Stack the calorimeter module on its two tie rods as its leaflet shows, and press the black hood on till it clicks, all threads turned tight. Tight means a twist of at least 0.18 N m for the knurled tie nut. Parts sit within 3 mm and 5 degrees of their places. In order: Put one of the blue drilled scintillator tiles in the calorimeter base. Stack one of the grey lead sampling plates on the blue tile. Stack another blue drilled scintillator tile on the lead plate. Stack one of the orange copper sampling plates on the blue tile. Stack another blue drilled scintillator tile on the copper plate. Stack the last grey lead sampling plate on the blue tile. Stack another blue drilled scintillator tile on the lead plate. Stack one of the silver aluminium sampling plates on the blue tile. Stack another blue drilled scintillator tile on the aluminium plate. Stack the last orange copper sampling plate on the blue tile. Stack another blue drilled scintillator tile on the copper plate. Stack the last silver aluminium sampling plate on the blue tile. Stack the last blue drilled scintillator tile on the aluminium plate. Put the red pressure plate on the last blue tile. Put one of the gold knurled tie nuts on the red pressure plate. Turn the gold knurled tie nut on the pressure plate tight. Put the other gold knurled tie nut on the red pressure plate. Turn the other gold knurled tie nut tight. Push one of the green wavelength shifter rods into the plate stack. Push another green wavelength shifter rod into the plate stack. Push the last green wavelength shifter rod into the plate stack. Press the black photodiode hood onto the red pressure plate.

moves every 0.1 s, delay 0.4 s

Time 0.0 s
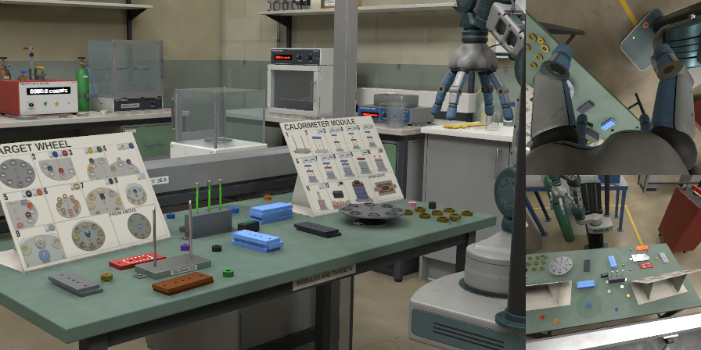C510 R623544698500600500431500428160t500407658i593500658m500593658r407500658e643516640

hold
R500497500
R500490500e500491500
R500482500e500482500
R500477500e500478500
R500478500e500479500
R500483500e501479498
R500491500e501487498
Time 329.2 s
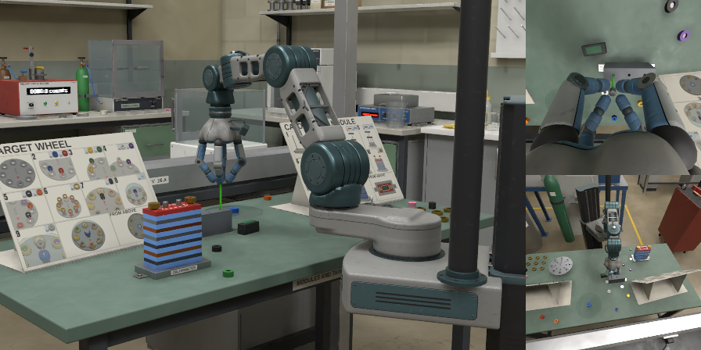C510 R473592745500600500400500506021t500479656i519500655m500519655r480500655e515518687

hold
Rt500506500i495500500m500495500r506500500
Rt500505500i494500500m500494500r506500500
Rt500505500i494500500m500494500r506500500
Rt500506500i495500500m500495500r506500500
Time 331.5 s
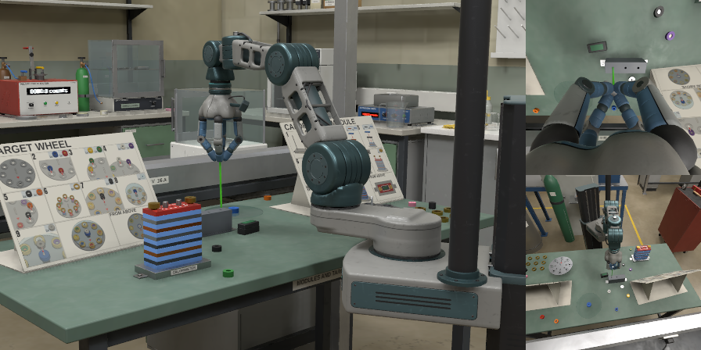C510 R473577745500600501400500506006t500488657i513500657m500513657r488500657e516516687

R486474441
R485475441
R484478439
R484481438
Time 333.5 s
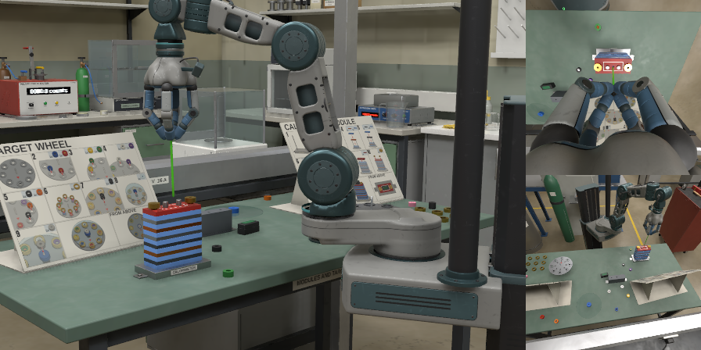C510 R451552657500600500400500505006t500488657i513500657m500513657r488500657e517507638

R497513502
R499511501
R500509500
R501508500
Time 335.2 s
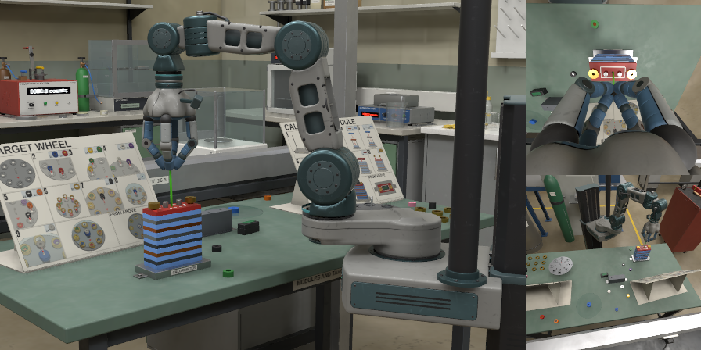C510 R450570658500600500400500505006t500488657i513500657m500513657r488500657e519506637

R501514500
R500506500
hold
hold
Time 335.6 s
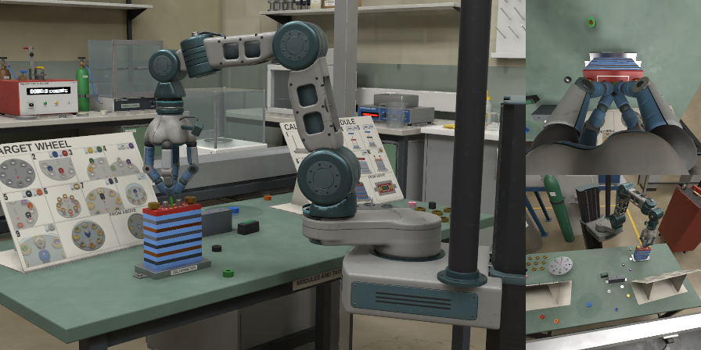C510 R450584658500600500400500505006t500488657i513500657m500513657r488500657e518506636

Rt500505498i491500496m500490495r509500495
Rt500501500i501500500m500501500r501500500
Rt500498500i502500500m500502500r498500500
Rt500496500i504500500m500504500r496500500
Rt500491500i508500500m500508500r491500500
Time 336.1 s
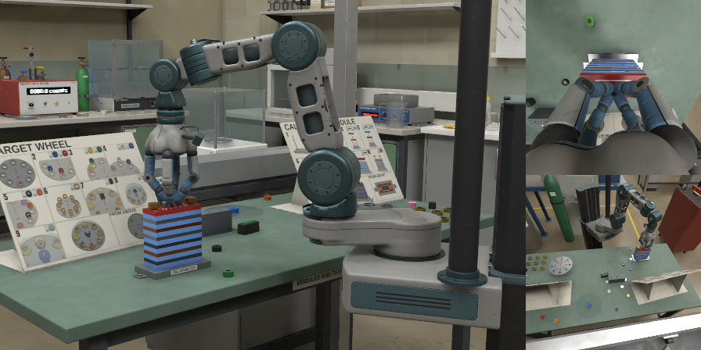C510 R450587658500600500400500505006t500488657i513500657m500513657r488500657e517506636

Rt500490500i510500500m500509500r490500500
Rt500490500i510500500m500506500
Rt500496500i505500500m500502500r497500500
R500495500t500500501i500500501m500499500r501500500
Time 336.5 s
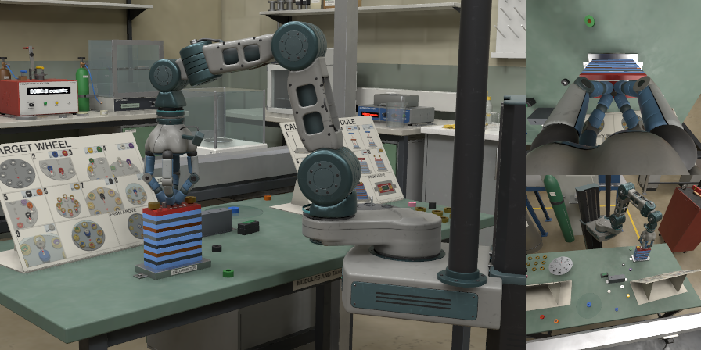C510 R450587658500600500400500505011t500486657i515500657m500516658r486500658e517507636

R500486500t500502501m500499500r501500500
R500479500i498500500
R500478500
R500483500
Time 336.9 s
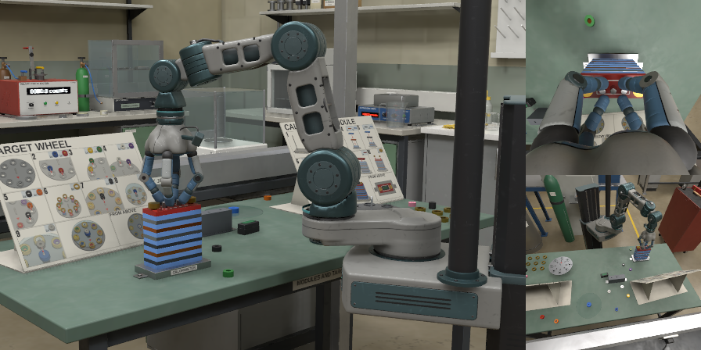C510 R450588658500600500400500505029t500475657i525500657m500523658r476500658e517507636

Ri499500500
hold
hold
hold
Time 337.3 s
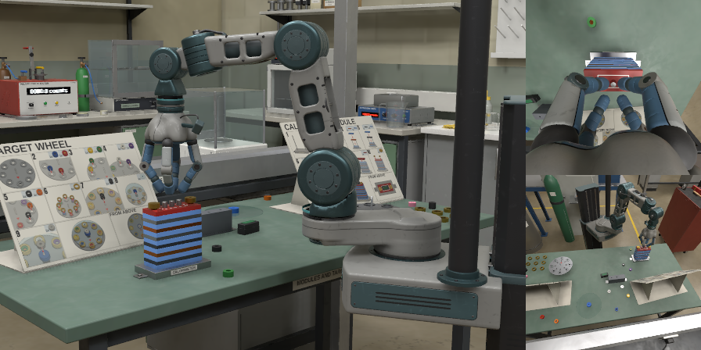C510 R450580658500600500400500505027t500477658i523500658m500523658r477500658e519506636

Rt500497501i505500502m500503501r495500502
Rt500480506i523500506m500520506r477500506
Rt500458505i568500500m500546506r432500500
Rt500444500i589500483m500558500r412500483
Rt500451494i574500476m500552494r426500476
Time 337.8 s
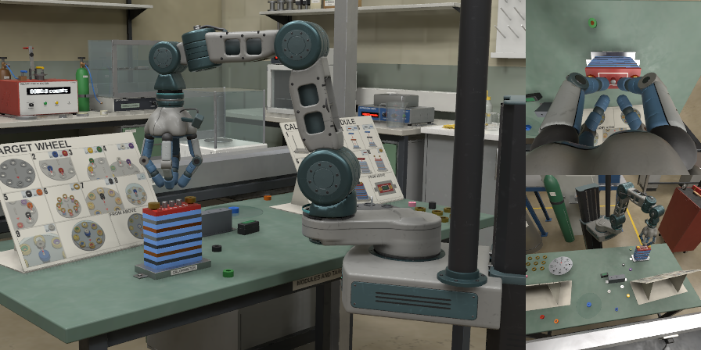C510 R450578658500600500400500505027t500477658i523500658m500523658r477500658e519506636

hold
Rt500488496r483500488
Ri507500494r493500494
hold
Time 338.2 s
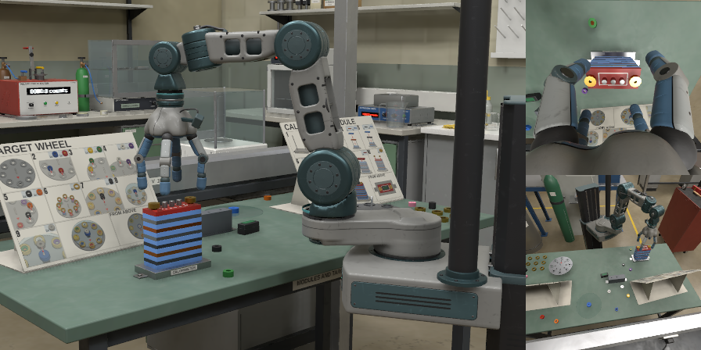C510 R450578658500600500400500505126t500426663i595500657m500571663r405500656e519506636

R502499505500502500500t500512500m500488500
R506499514500506500500m500488500
R511499528500508500500t500511500m500489500
R517500542500509500500t500511499m500490499
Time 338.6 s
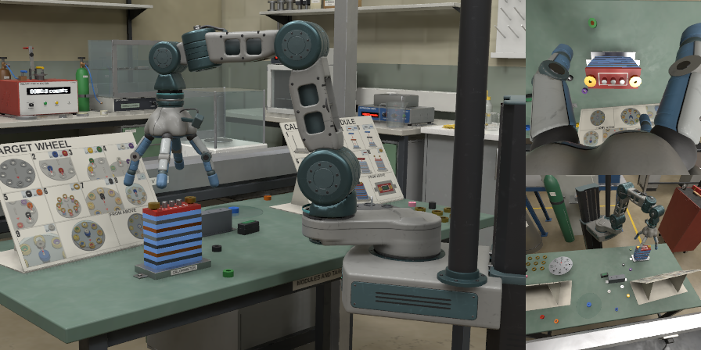C510 R450578658500600500400500505160t500407657i621500640m500593658r378500640e519506636

R522502552500509500500t500511500m500489500
R524504557500509500500t500511500m500489500
R525507559500509500500t500512500m500489500
R526510558500510500500t500512500m500489500
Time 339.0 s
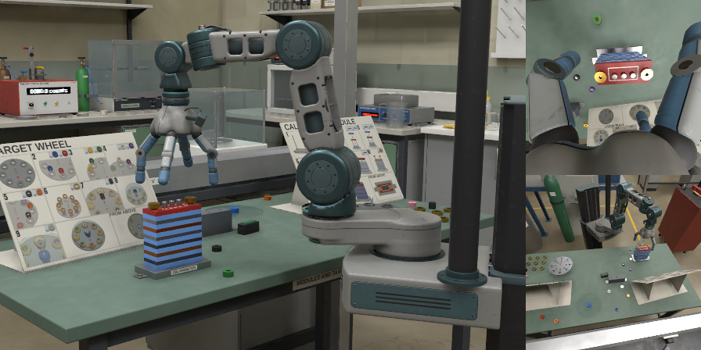C510 R454578666500600500401500514141t500420658i624500638m500580658r377500639e520506638

R527513557501510499500t500512500m500489500
R527516556501510499500t500512500m500489500
R526520555501510500500t500512500m500489500
R526523554500510500500t500512500m500488500
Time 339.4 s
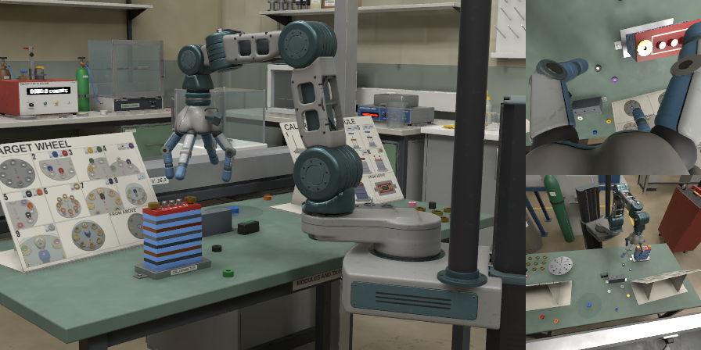C510 R463580687500600499403500525116t500434658i624500638m500569658r376500638e522506647

R526524552500510500500t500512500m500488500
R526525552501511500500t500512500m500488500
R525526551501511500500t500511500m500487500
R523526550501512500500t500505500m500487500
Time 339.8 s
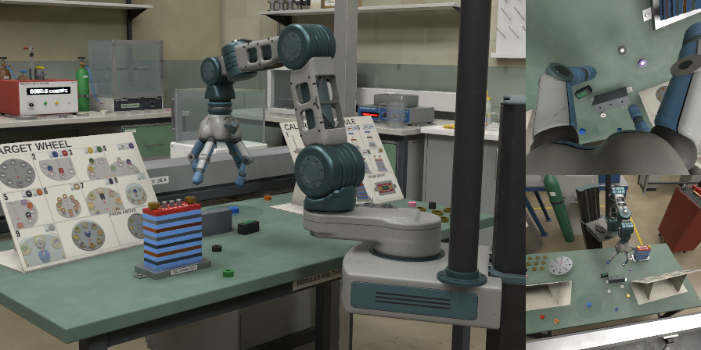C510 R476588714500600499409500541084t500451658i624500638m500554658r376500638e523507659

R519523542501512500500t500502499m500497499
R512519528501510500500t500507498i498500502m500492497r502500502
R506512514501507500500t500503500i501500500m500495499r499500500
R502506505t500506498i497500503m500489497r503500503
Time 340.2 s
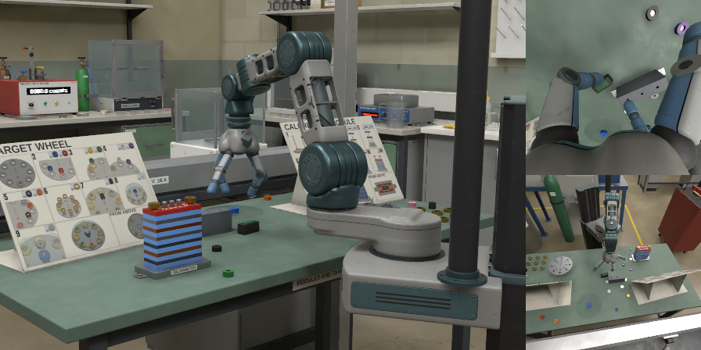C510 R487599735500600499417501555055t500466658i624500638m500539658r376500638e522510675

Rt500508497i493500506m500485495r505500504
Rt500499500i501500499m500500501r499500499
Rt500494502m500506503
R500500499t500490503m500512504
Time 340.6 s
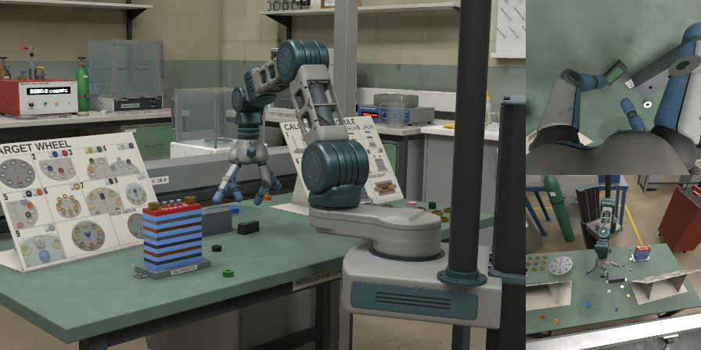C510 R492606746501600499424501565042t500471657i623500639m500531656r377500639e522515686

R500505497
R500512496
R500517496
R500518496
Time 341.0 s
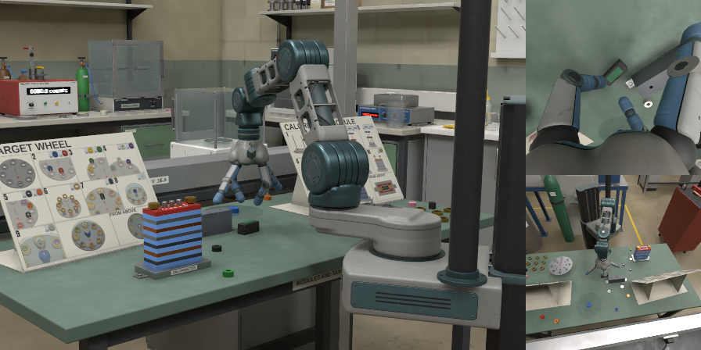C510 R492606746501600500424501565036t500471656i622500640m500527656r378500640e522515686

R500516497
R500513498
R501508499
hold
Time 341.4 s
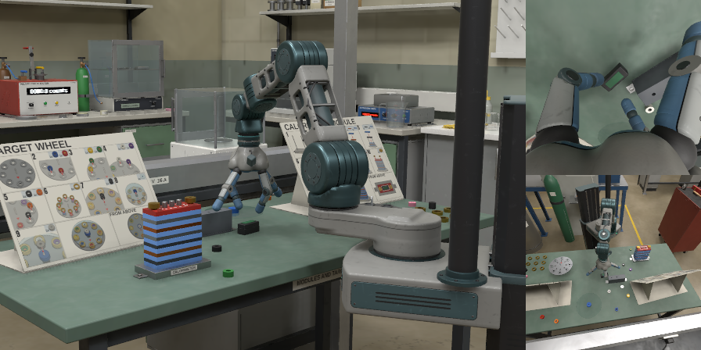C510 R492611745501600500424501565050t500466658i624500638m500534658r376500638e522515687

R500500500
hold
hold
R500507500
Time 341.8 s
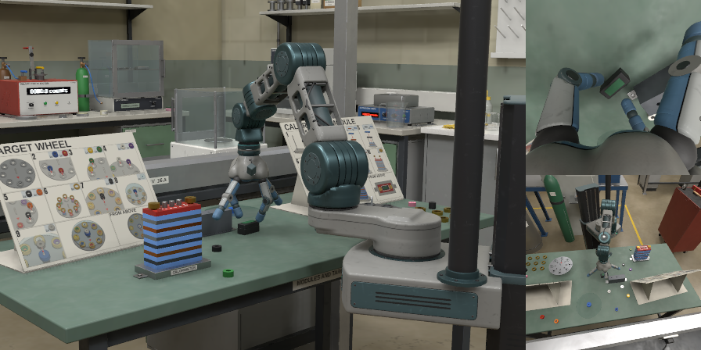C510 R492616744501600500424501565050t500465658i624500638m500534658r376500638e521516688

R500513500e496506502
R500515500e496506503
R500512500e497504503
R501507500
hold
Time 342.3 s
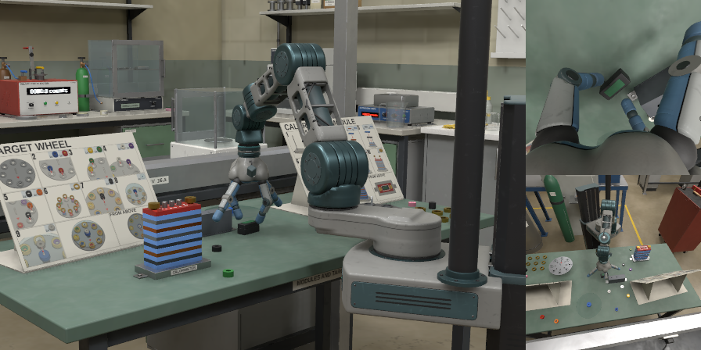C510 R492618744501600500424501565050t500465658i624500638m500534658r376500638e520517688

R499500500
hold
hold
hold
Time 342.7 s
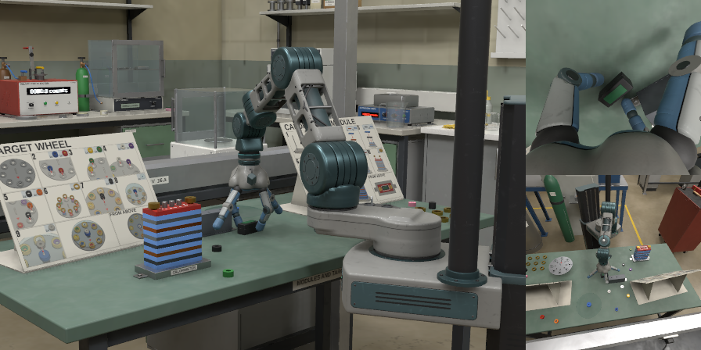C510 R492622744501600500424501566050t500465658i624500638m500534658r376500638e519519689

Rt500505500m500495500
hold
Rt500506500m500494500
Rt500506500m500495500
Rt500506500m500495500
Rt500506500m500495500
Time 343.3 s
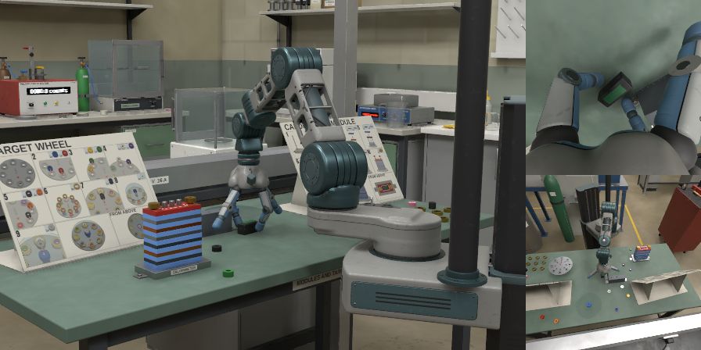C510 R492622744501600500424501565048t500467658i624500638m500534658r376500638e519519689

Rt500506500m500495500
Rt500506500m500495500
Rt500506500m500494500
Rt500502499m500498499
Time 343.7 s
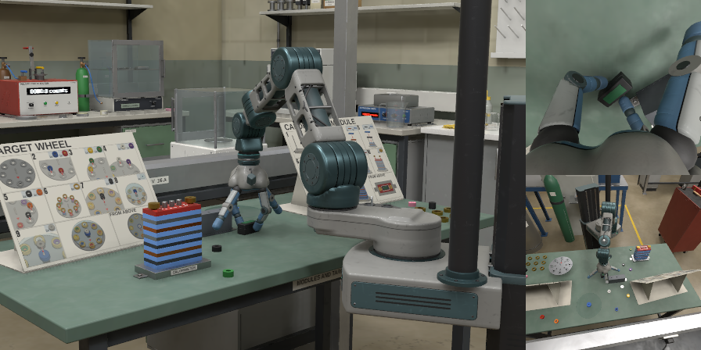C510 R492622744501600500424501565033t500475658i624500638m500527658r376500638e519519689

Rt500511494i497500502m500484491r503500502
Rt500520488i494500505m500469481r506500505
Rt500526483i493500506m500460472r507500506
Ri493500505m500461473r507500505
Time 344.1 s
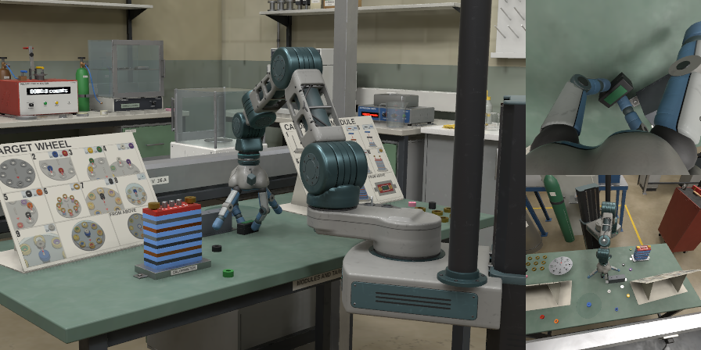C510 R492622744501600500424501565023t500480658i624500638m500522658r376500638e519519689

Rt500524485i493500505r507500505
Ri493500505m500461472r507500505
R500498500i493500505r507500505
R500488500i493500505r507500505
